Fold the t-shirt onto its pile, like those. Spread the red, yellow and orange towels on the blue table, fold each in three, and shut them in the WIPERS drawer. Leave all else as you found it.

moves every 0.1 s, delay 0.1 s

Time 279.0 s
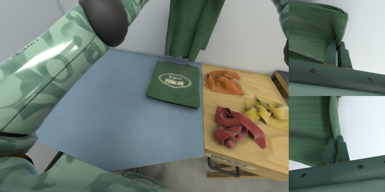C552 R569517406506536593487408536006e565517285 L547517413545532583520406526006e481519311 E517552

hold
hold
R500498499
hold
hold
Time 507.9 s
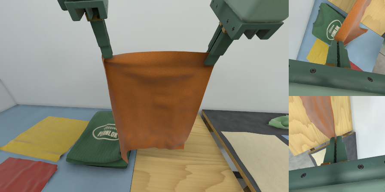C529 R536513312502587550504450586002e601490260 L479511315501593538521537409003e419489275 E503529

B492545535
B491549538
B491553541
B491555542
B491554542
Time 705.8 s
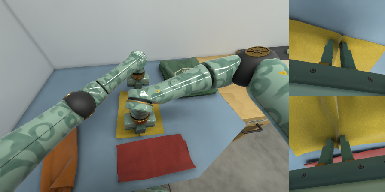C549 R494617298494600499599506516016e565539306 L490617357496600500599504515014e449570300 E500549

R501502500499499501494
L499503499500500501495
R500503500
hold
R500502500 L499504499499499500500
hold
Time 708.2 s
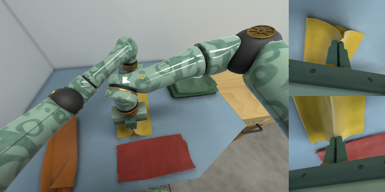C549 R489604297504600501599496516002e556529305 L485604356503600500599497516003e440567301 E500549

hold
R498496500 L498496499
R496492499 L495492498500500499500
R493488498501500499500 L492488498
R490486498 L491485498500500499500
R487485498500500499500 L488484498500500499500
R485484497 L486484497
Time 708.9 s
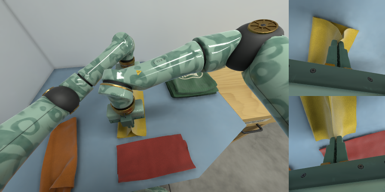C549 R486599297504600501599495516002e553526304 L482599355504600500599496515003e436566301 E500549

R484485497 L484484497
R483486497500501501500 L483485497500500501500
R481487497500500502500 L482487497500500502500e480484501
R481489497500500503500 L481488497499500502500
R482490496 L481489497499500502500
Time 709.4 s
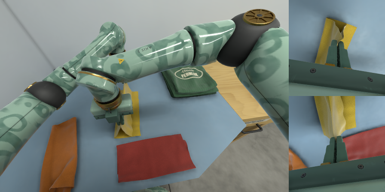C549 R477592296504600501599496516002e546522302 L473592354503600501599497515003e427560302 E500549

R483492497500500502500 L483492497
R486494498 L486494498500500501500
R490496498500500501500 L490496498500500501500
R495498498500500501500
L499499499
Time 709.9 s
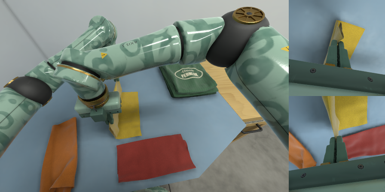C549 R469588294501600500599499515002e540521301 L465588352501600500599499516003e420556301 E500549

hold
hold
hold
hold
hold
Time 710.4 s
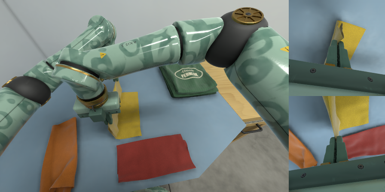C549 R469588294500600500599500515002e540521301 L465588352500600500599500516003e419556301 E500549

hold
R500499500
hold
hold
hold
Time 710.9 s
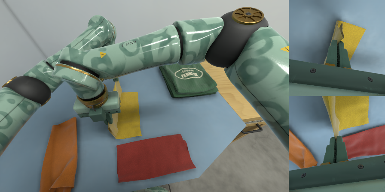C549 R469588294500600500599500515002e540521301 L465588352500600500599500516003e419556301 E500549

hold
R500500499 L499499499
R496501499 L496500499
R494503498 L494502499500500501500
R498505499499500503500 L497505499500500502500
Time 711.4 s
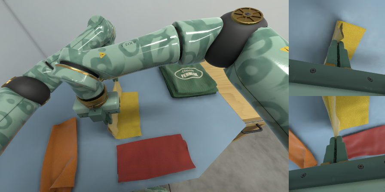C549 R468588294500600500599500515002e539522300 L464588352500600500599500516003e419556301 E500549

R504507500499500507500 L504507500500500503500
R512507501499500509500 L513507501499500503500
R517507502498500510500 L517507502499500503500
R519506502498500509500 L518506502500500503500
R519505501498500508500 L519505502
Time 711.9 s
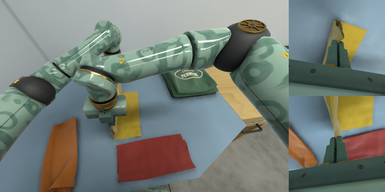C549 R471592295488599499598512515002e549527304 L467592353496600499599505516003e424557302 E500549

R518505501499499507500 L518504502500500502500
R517507501499499507500 L517506502500500502500
R516509501498500507500 L516508502500500502500
R515510502498500507500 L516510501500500502500
R515511502499500507500 L515511501
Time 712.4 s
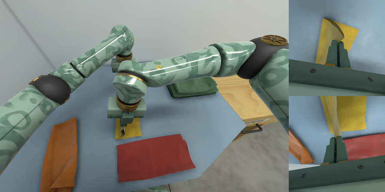C549 R481595296474596496595526515002e567534306 L477595354492600498598508516003e434557304 E500549

R514512501499500506500 L514513501500500502500
R513513501499500506500 L513514501
R512514501499500505500 L512514501501500502500
R511515501499500505500 L511514501
R510516500499500504500 L510515501500500502500
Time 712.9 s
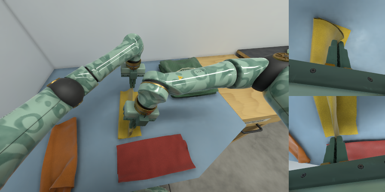C549 R488602297463593494592537515002e580543303 L484603355488599498598512516003e443560303 E500549

R510516500500500504500 L510516501
R509516501500500504500 L509515501500500501500
R508515501499500503500 L507514500
R507513500500500502500 L506513500
R505510500500500502500 L504511500
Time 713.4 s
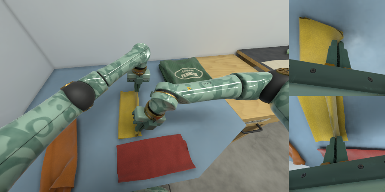C549 R493611298457590493589544514002e589550300 L489611356486599497598514516003e451562302 E500549

R503507500 L503507500
R501504499 L502503500
hold
hold
hold
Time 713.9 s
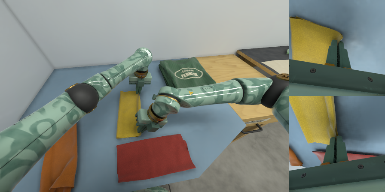C549 R495615298455589493588545514002e591553299 L491615357486599498598514516003e454563301 E500549

R503496500500500499520 L503496499500500500520
R506492501501500497500 L506492500
R507487501501500493500 L507487500501500498500
R505482501502500490500 L506482500501500497500
R500476500502500487500 L501476500501500496500
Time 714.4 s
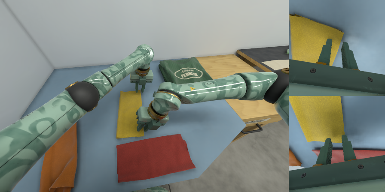C549 R497611299462592494591539515022e590549300 L493611357488599498598512516023e454562301 E500549

R497472499502500487500 L498472499501500496500
R497474499502500489500 L495475499500500496500
R499479500501500491500 L494479498500500497500
R503483501501500493500 L492482496500500498500
R505484500501500495500 L491484494
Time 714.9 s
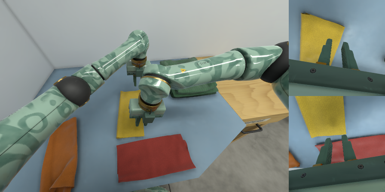C549 R497598299481598497597520516022e580534304 L491598356495600500599505516023e448558303 E500549

R508485500501500496500 L489485492500500499500
R510486500500500497500 L488485489500500499500
R513486501500500497500 L486486487
R516487501500500496500 L485487485500500499500
R519488501501500496500 L483488483
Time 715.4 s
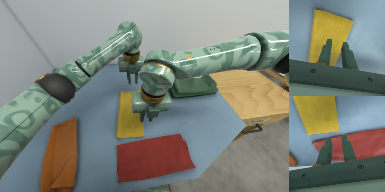C549 R502590299487599498598513516022e581527302 L485590351496600500599504516023e437556304 E500549

R520489501501500496500 L481489481499500499500
R524490501500500496500 L479490479
R526491502500500497500 L478491477499500499500
R529493502500500496500 L476492475
R530494502501500496500 L475493473499500499500
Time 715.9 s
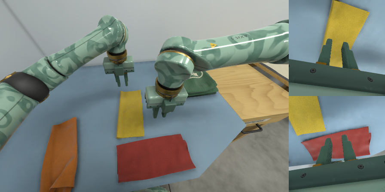C549 R515585300494600499598506516022e589521298 L474585339498600501599502515023e420553302 E500549

R530496501500500496500 L475495474
R528497502500500497500 L478497476
R524498502500500497500 L482498481
R518499501 L487499486500499499500
R509499500 L493500492
